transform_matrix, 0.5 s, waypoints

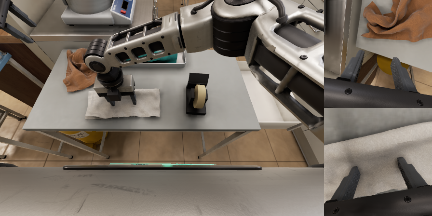R 361 144 817, 0 -1 -100, 5 -100 1, 70. L 526 431 982, 31 -7 -95, -95 0 -31, 50. Base. Head 0 62. Camera 104 0 1251, 47 0 -88, 0 -100 0
right matrix: 0.999 0.054 -0.002 0.361 0.054 -0.999 -0.005 0.144 -0.003 0.005 -1.000 0.817; gripper: 0.070
left matrix: -0.017 -0.951 0.309 0.526 -0.998 -0.004 -0.068 0.431 0.066 -0.310 -0.949 0.982; gripper: 0.050
base: 0.000 0.000 0.000
head: 0.002 1.083

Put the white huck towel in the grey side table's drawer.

right matrix: 0.999 0.054 -0.002 0.362 0.054 -0.999 -0.005 0.144 -0.002 0.005 -1.000 0.813; gripper: 0.060
head: 0.005 1.081
